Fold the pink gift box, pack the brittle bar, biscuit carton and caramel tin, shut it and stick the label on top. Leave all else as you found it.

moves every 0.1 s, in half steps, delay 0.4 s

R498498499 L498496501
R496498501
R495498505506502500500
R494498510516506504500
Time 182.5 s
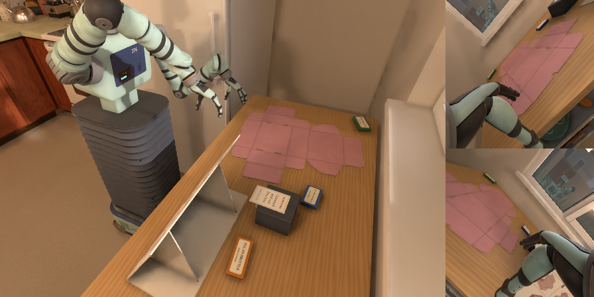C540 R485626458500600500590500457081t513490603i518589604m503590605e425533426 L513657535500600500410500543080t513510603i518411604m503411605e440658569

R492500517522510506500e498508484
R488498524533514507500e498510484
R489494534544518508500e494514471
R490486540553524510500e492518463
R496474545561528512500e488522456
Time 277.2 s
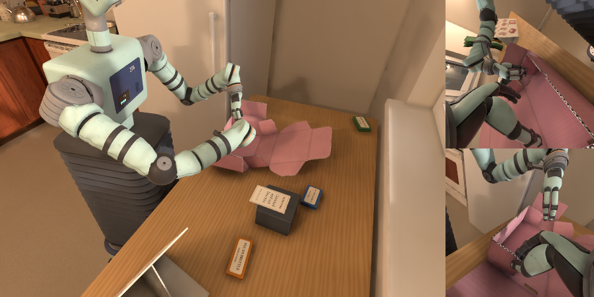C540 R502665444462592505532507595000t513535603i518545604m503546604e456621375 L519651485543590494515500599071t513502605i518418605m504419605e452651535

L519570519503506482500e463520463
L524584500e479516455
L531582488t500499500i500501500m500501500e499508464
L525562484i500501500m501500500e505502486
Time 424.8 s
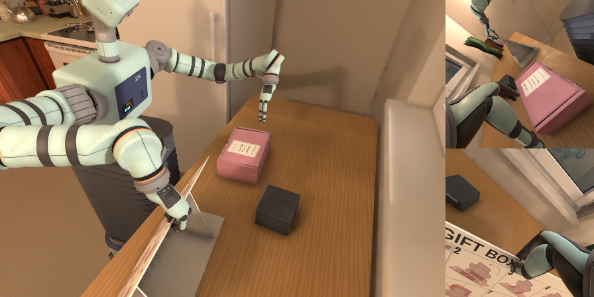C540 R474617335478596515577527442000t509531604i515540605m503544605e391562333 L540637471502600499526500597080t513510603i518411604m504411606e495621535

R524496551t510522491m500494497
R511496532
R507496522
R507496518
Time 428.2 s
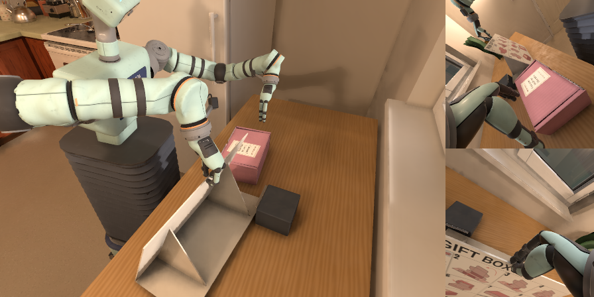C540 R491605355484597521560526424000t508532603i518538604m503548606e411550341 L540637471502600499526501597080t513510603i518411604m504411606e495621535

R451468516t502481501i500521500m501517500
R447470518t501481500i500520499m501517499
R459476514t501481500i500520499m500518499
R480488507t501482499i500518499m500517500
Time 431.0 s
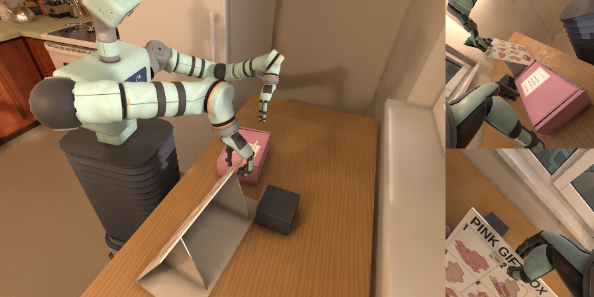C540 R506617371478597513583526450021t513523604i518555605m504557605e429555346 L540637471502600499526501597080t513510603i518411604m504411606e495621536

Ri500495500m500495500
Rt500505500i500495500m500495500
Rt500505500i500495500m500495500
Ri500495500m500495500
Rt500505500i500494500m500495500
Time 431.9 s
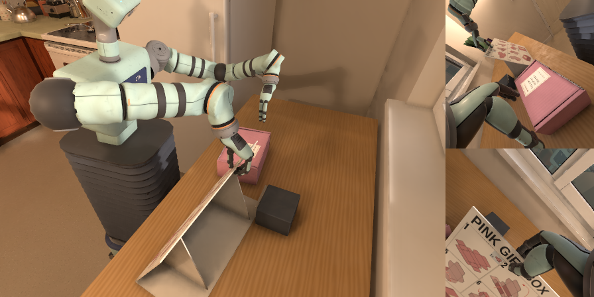C540 R506617371478597514583526450005t513530605i518548606m504548606e428555346 L540637471502600499526501597080t513510603i518411604m504411606e495621536

Rt502516493i499487495m500493497
Rt502521491i499484493m500492496
hold
hold
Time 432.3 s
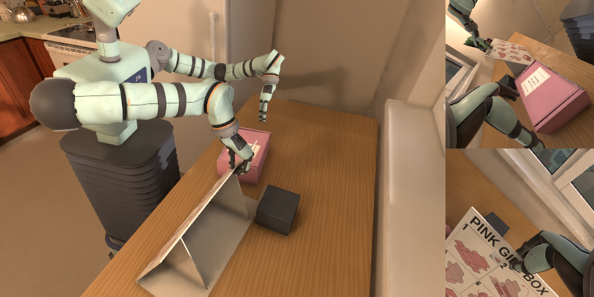C540 R506617371478597514583526450001t513533605i518546606m504546606e428555346 L540637471502600499526501597080t513510603i518411604m504411606e495621536

hold
Rt504520491
R496496498
hold
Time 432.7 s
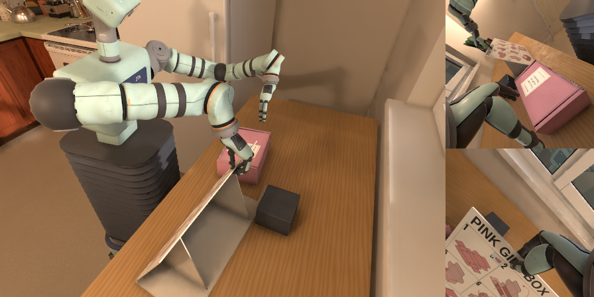C540 R506617371478596514583526450000t511534604i514544605m503545605e429555346 L540637471502600499526501597080t513510603i518411604m504411606e495621536

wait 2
R490496504500496498500
R480496507500492498500
R476498509500492500500
R476498511500492500500
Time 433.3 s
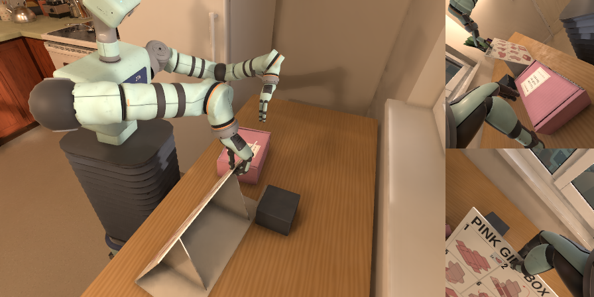C540 R506617370478596514583526450000t512534604i514544605m503545605e428555346 L540637471502600499526501597080t513510603i518411604m504411606e495621536

R478498509500492500500
R478498509500492502500
R478498511500492502500t503520491i502484493
R480498509500494500500
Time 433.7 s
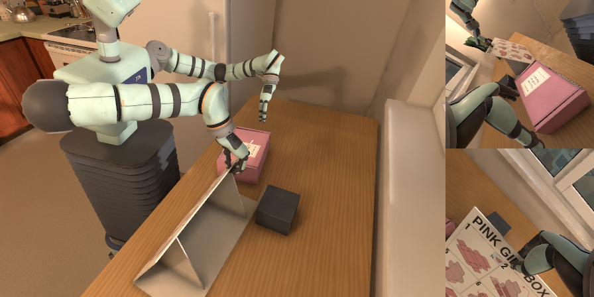C540 R503617372478597512585526454000t512534604i514544605m503545605e425555344 L540637471502600499526501597080t513510603i518411604m504411606e495621536

R486498505500496500500
Rt501519491i498486493
hold
Rt500520491i496487494
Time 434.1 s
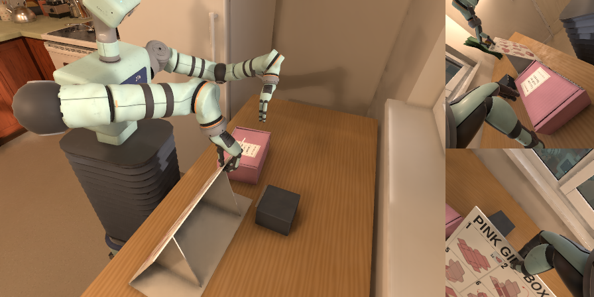C540 R499617374476597511588526460000t512534604i517544606m503545605e422555343 L540637471502600499526501597080t513510603i518411604m504411606e495621536

Ri494489495
hold
Rt500510496i499494497m501497498
Rt501499501i502499500m500499500
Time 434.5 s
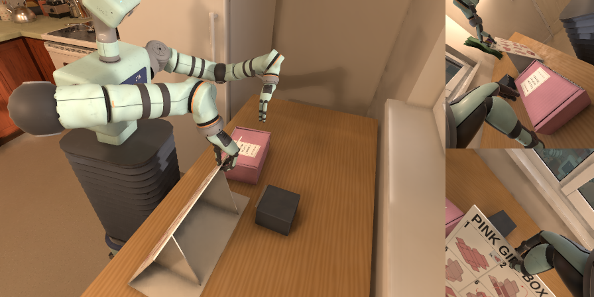C540 R498617374476597511588526461000t515533604i523543605m503544605e422555343 L540637471502600499526501597080t513510603i518411604m504411606e495621536

R498498500t501498500i502500500m500500499
Rt500498500i502501500m500501500
Rt500498499i501501499m500502499
Rt500498500i501503500m500503500
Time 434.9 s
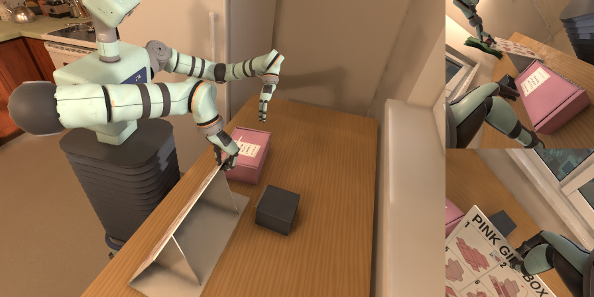C540 R498617374476597511588526461000t514533605i521545606m503545605e422555343 L540637471502600499526501597080t513510603i518411604m504411606e495621536

Rt499491500i499511499m500509500
Rt499486500i498515500m500514501
Rt499489500i497512500
Ri497507500
Ri497502500m501503500
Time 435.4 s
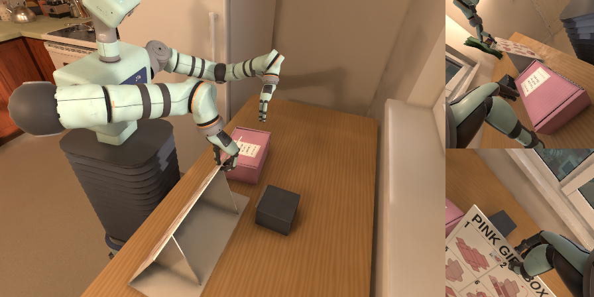C540 R498617374476597511588526461005t514530604i523547605m503547604e422555343 L540637471502600499526501597080t513510603i518411604m504411606e495621536

hold
hold
hold
hold
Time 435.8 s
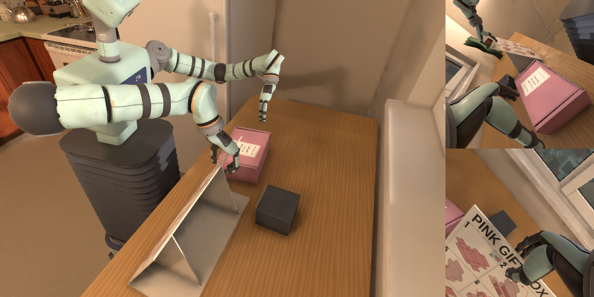C540 R498617374476597511588526461030t513518604i519561605m503560605e422555343 L540637471502600499526501597080t513510603i518411604m504411606e495621536

hold
R500488500t499496500i500504500m500504500
R504474498
R508464496i500504500
R510462496t500498500
R506454498t500495500i500504500m500504500
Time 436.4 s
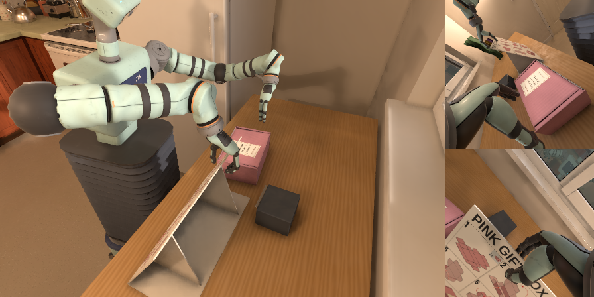C540 R498616374476597511588526461032t513517604i518562605m504562605e422554343 L540637471502600499526501597080t513510603i518411604m504411606e495621536

R500440500t500490500i500509500m500510500e499478512
R488438505t500495500i500504500m500504500e488474511
R473448513t500493500i500507500m500507500
R459456520t500490500i500510500m500510500
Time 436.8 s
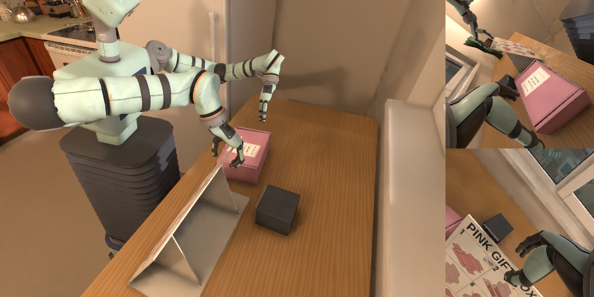C540 R500608373476597511588526461040t512513604i518566605m504566605e422552344 L540637471502600499526501597080t513510603i518411604m504411606e495621536

R449460524t500485500i500515500m500515500
R459472520t500486499m500514500
R480486509i500508499
R494496502
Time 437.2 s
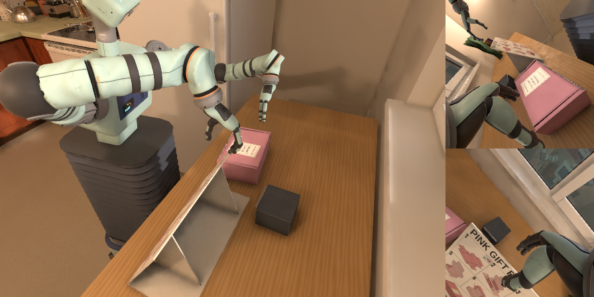C540 R495597376477597511588526461059t512504605i518575606m504575606e417547345 L540637471502600499526501597080t513510603i518411604m504411606e495621536

hold
hold
hold
hold
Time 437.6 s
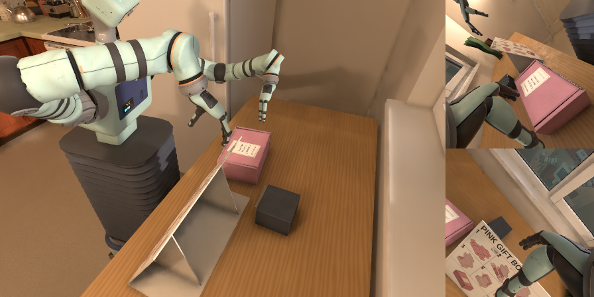C540 R490593378476597511588526461081t512490603i518588605m504589606e414545345 L540637471502600499526501597080t513510603i518411604m504411606e495621535

hold
hold
hold
hold
hold
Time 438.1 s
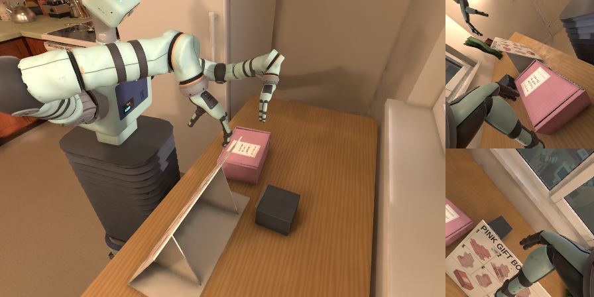C540 R490594378476597511588526461081t512490603i518589604m504589606e414545345 L540637471502600499526501597080t513510603i518411604m504411606e495621536

hold
hold
hold
hold
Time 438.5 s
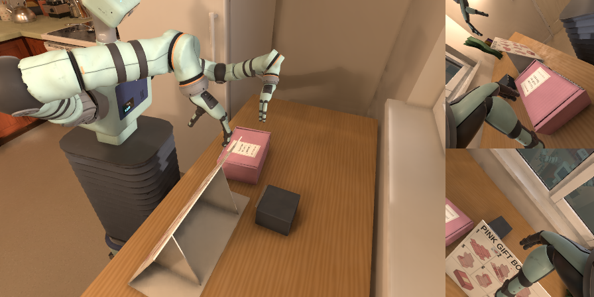C540 R490594378476597511588526461081t512490603i518589604m504589606e414545345 L540637471502600499526501597080t513510603i518411604m504411606e495621535

hold
hold
hold
